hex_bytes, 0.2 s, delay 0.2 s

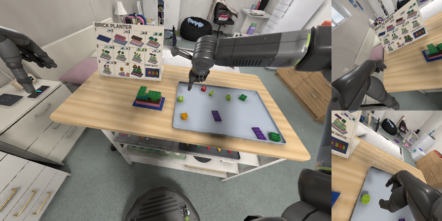R 139 340 450, -7 100 1, 41 2 91, 25, tips 15 19 125, 15 75 125, 6 44 74, -10 40 66, -21 39 59. L -336 185 270, 1 100 0, 20 0 -98, 96, tips 15 12 123, 21 -106 124, 4 -106 125, -13 -107 122, -28 -104 102. Base. Head -11 40. Camera 447, 3 77 64, 100 -4 0

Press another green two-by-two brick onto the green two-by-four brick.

60792A81A7EF7F189CBD98008008008008008008008008008008008008008008008058047FD800800800000800800800800800800800800800800800800800800800800800800800800
